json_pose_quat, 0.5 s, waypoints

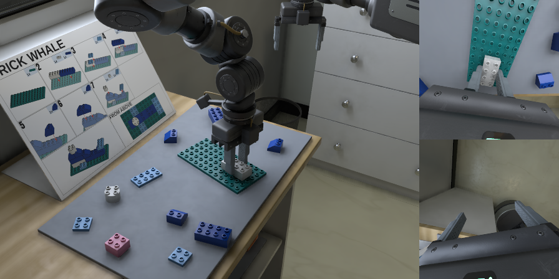R 618 -204 126, 0 0 -100, -59 -81 0, 110. L 361 216 37, 0 0 -100, 16 -99 0, 30. Base. Camera -245 713 637, 68 -47 -56, -57 -82 0
{"right": {"position": [0.618, -0.204, 0.126], "rotation": [0.000, 0.951, -0.308, -0.002], "gripper": 0.110}, "left": {"position": [0.361, 0.216, 0.037], "rotation": [0.000, 0.997, 0.082, 0.001], "gripper": 0.030}, "base": [0.000, 0.000, 0.000]}

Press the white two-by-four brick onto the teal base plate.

{"right": {"position": [0.619, -0.204, 0.125], "rotation": [0.000, 0.951, -0.308, -0.001]}, "left": {"position": [0.360, 0.216, 0.027], "rotation": [0.000, 0.997, 0.082, -0.001], "gripper": 0.020}}
